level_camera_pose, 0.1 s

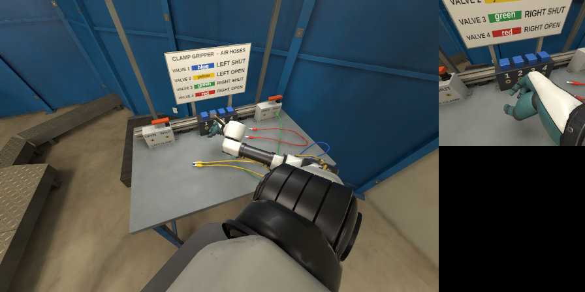R -50 565 577, -63 77 13, 20 0 98, 13, tips 15 27 125, 15 66 126, 7 44 74, -10 40 66, -22 39 60. Base. Head -48 49. Camera 688, 0 76 65, 100 0 0
R487641394437577513520500598013t500500500i500500500m500500500r500500500l500500500 B500500500 E500500

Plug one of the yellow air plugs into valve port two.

R486641394437576513520500598013m499500500
